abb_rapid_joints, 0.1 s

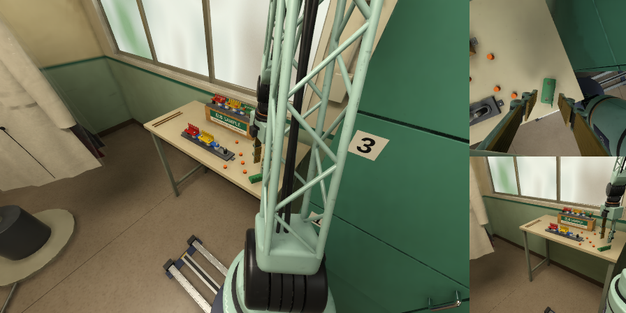R joints 55 18 141 0 21 66, 288 -375 100, 0 0 -100, -86 52 0, 59. Torso joints 80. Base. Camera 31 144 665, 45 -58 -68, -79 -61 0
MoveAbsJ [55.5,18.1,141.0,0.0,20.8,65.6], vmax, fine, tool0;
g_MoveTo 58.9;
Set_torso [80.0];
Set_base [0.0,0.0,0.0];

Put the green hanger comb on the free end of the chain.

MoveAbsJ [55.5,19.5,141.5,-0.1,19.1,65.7], vmax, fine, tool0;
Set_base [-0.2,0.0,0.0];
